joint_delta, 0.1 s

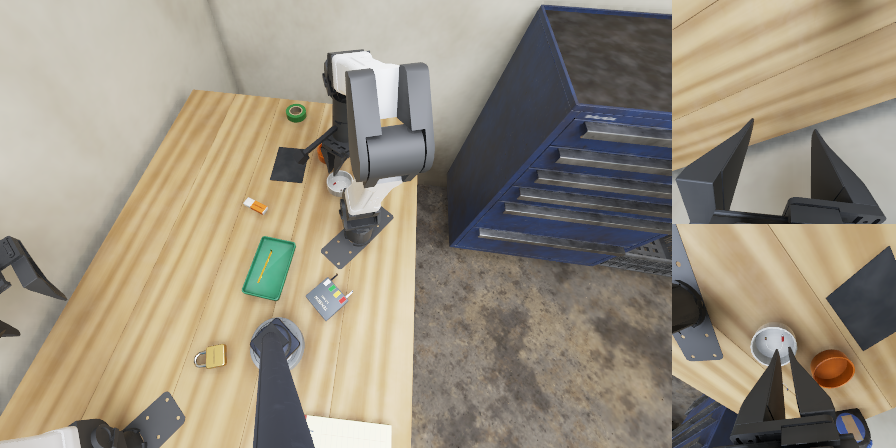R joints -35 -18 133 65 89 48, 207 -358 62, 0 2 -100, 99 14 1, 13. L joints 10 4 96 81 88 12, 297 241 145, -1 -3 -100, -3 100 -3, 75. Camera -115 -46 626, 33 -33 -88, -71 -70 0

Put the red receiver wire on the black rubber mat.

R490489531477500570500
